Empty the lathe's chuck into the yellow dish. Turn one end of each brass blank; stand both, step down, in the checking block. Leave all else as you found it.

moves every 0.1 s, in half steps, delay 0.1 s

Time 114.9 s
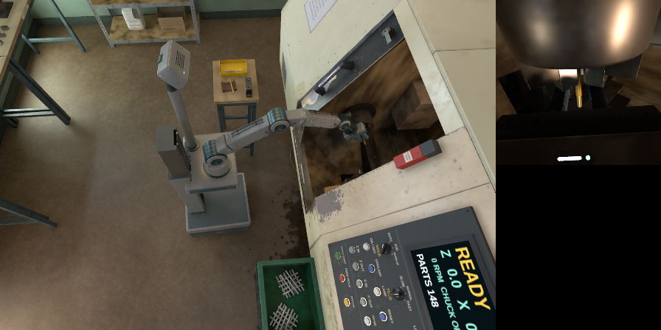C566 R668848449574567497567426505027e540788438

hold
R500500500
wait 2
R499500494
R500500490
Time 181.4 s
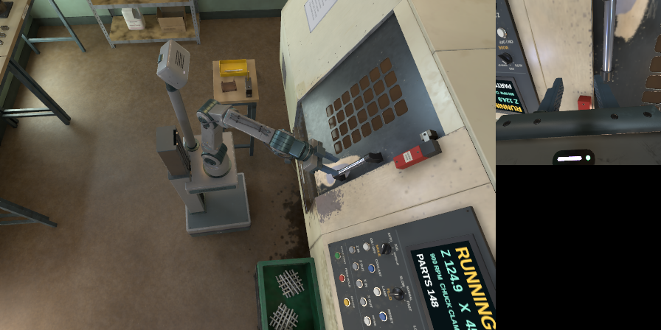C566 R584735354588543481515511598046e467743414

hold
hold
hold
hold
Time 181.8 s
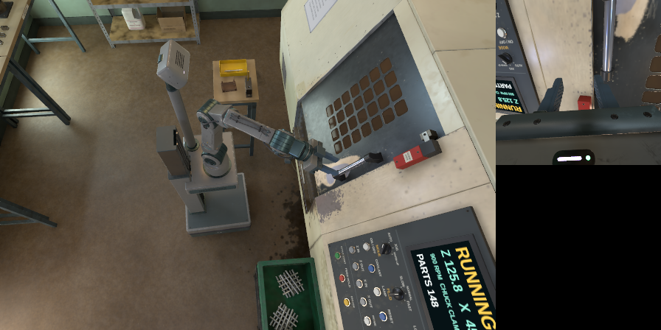C566 R584735354588543481515511598046e467743414

hold
hold
hold
hold
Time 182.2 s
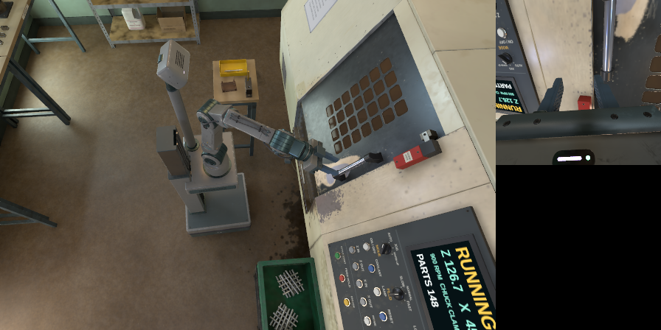C566 R584735354588543481515511598046e467743414

hold
hold
hold
hold
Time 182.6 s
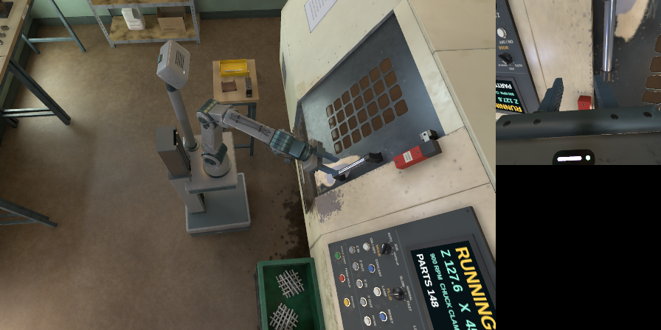C566 R584735354588543481515511598046e467743414

hold
hold
hold
hold
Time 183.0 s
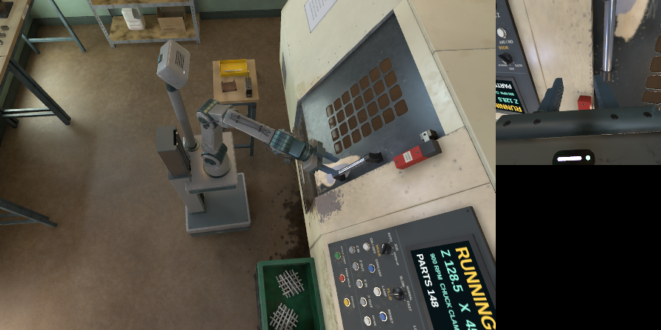C566 R584735354588543481515511598046e467743414

hold
hold
hold
hold
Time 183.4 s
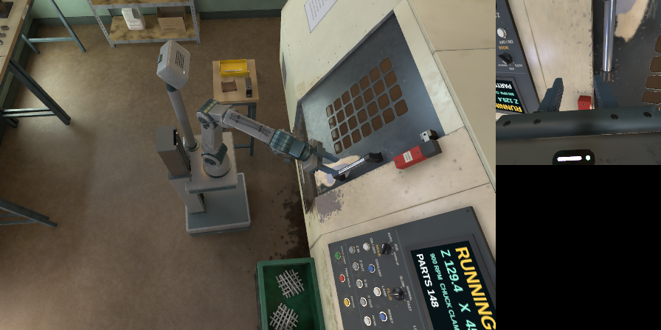C566 R584735354588543481515511598046e467743414

hold
hold
hold
hold
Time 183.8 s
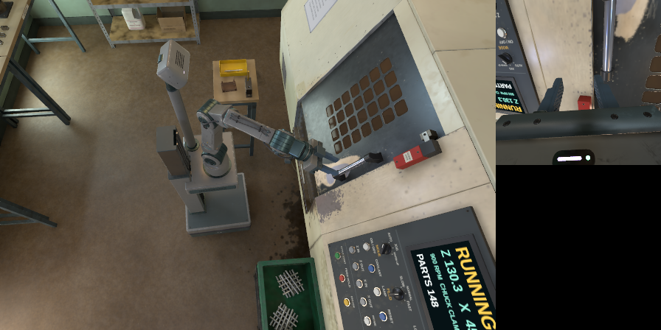C566 R584735354588543481515511598046e467743414

hold
hold
hold
hold
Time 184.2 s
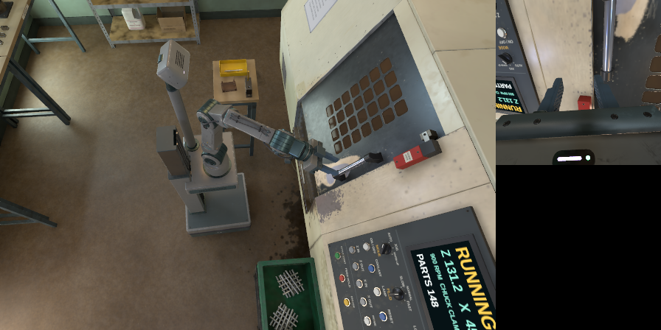C566 R584735354588543481515511598046e467743414

hold
hold
hold
hold
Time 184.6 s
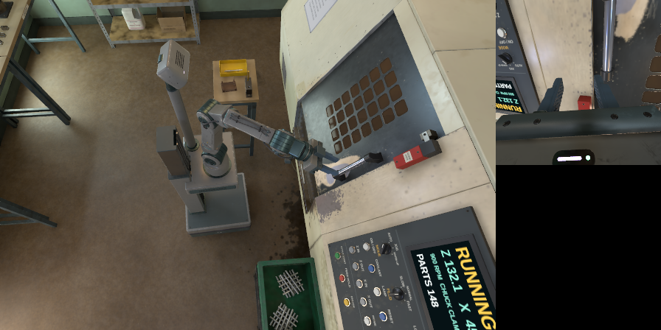C566 R584735354588543481515511598046e467743414

hold
hold
hold
hold
